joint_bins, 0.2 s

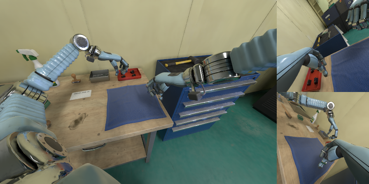R joints 142 34 -136 109 -114 -17 -118, 451 140 1040, 0 0 -100, 23 97 0, 25, tips 16 68 126, 25 109 127, 6 109 127, -11 111 122, -27 114 106. L joints 16 76 16 93 94 -71 -21, 518 419 1048, -1 0 -100, -90 44 0, 25, tips 16 -68 126, 25 -109 127, 6 -109 127, -11 -111 122, -28 -114 106. Torso joints 371. Camera 125 44 1338, 65 40 -65, 52 -86 0

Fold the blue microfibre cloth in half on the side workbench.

123 115 128 119 114 108 125 59 128 128 128 128 128 128 128 128 128 128 128 128 128 128 128 142 121 112 117 128 129 112 59 128 128 128 128 128 128 128 128 128 128 128 128 128 128 128 129
